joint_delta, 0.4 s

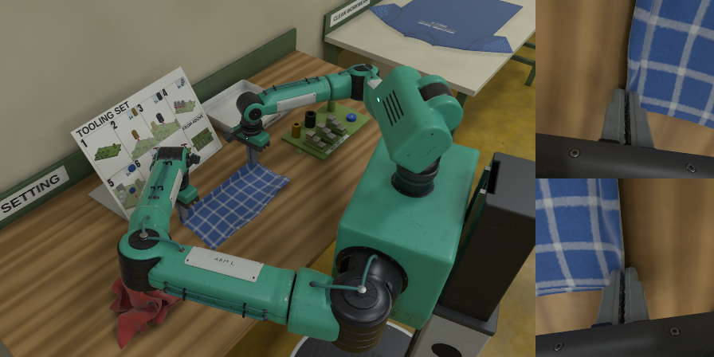R joints 74 55 -79 104 80 -90 -30, 571 -307 22, 0 0 -100, 98 -21 0, 3. L joints 91 12 -102 77 93 -79 -37, 643 -7 25, 0 0 -100, -98 21 0, 3. Torso joints 563. Base. Camera 27 687 1023, 32 -65 -69, -90 -44 -1

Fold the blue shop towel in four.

R500499500496499501497502 L499498500494499500497501 B500500500
